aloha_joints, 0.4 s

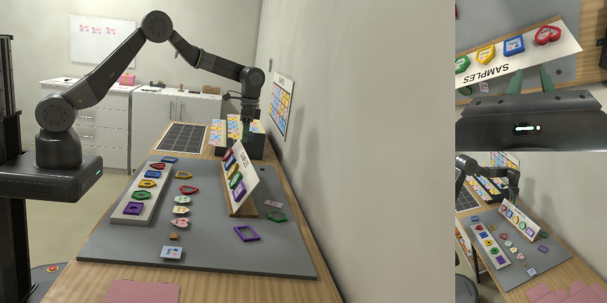R joints -16 52 52 0 76 24, 701 120 164, 0 0 -100, 13 99 0, 34. Torso joints 442. Base. Camera 597 -1148 487, 3 96 -29, 99 0 10
[-0.286, 0.914, 0.900, -0.001, 1.329, 0.418, 0.31, 0.442, 0.000, 0.000, 0.000]

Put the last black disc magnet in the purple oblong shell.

[-0.343, 1.169, 0.568, 0.001, 1.399, 0.392, 0.31, 0.442, 0.000, 0.000, 0.000]
